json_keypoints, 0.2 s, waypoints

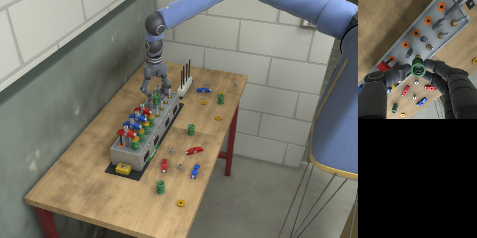R 877 -178 213, 1 -1 -100, -72 -70 0, 25, tips 0 -25 176, 15 23 178, -15 22 177. Base. Camera 251 1156 1162, 29 -75 -60, -93 -36 0
{"arm": {"points": [876.3, -176.3, 332.5, 893.0, -162.2, 212.4, 861.0, -193.4, 212.6], "thumb": [0.0, -24.6, 176.0], "index": [15.2, 23.1, 177.9], "middle": [-15.2, 22.3, 177.3]}, "base": [0.0, 0.0, 0.000]}

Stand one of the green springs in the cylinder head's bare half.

{"arm": {"points": [875.8, -176.1, 329.8, 887.4, -167.1, 209.8, 866.0, -187.9, 209.9], "thumb": [0.0, -15.6, 173.0], "index": [15.2, 15.8, 175.1], "middle": [-15.2, 17.3, 176.3]}, "base": [-0.1, -0.1, 0.000]}
